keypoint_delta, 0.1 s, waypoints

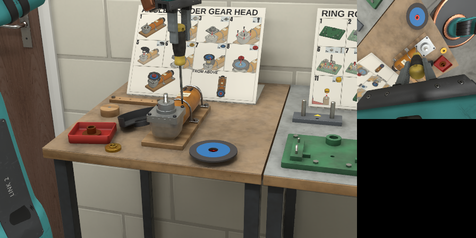R -4 267 1176, 0 100 0, -68 0 -73, 31. Camera 532, -1 38 93, 100 3 0

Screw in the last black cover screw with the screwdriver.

R501503500476500502523499496
